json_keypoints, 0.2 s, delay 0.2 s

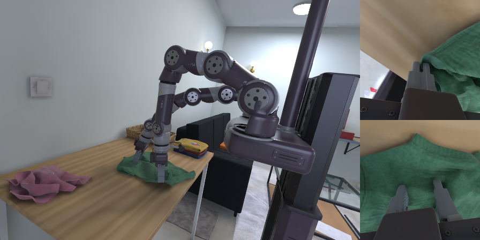R 609 -14 17, 24 7 -97, 27 -96 0, 45. L 365 147 62, -13 2 -99, 49 -87 -8, 4. Base. Camera 70 758 463, 37 -91 -19, -91 -40 14
{"right": {"points": [580.6, -22.9, 133.3, 600.1, 16.8, 17.1, 617.8, -45.5, 16.9]}, "left": {"points": [381.6, 144.5, 180.8, 371.3, 136.6, 60.9, 359.6, 157.1, 62.9]}, "base": [0.0, 0.0, 0.000]}

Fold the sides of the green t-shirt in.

{"right": {"points": [580.1, -24.3, 127.3, 599.7, 15.4, 11.1, 617.6, -47.1, 11.0]}, "left": {"points": [381.4, 145.8, 180.2, 371.2, 137.1, 60.2, 358.1, 160.1, 62.5]}, "base": [0.1, 0.0, 0.000]}
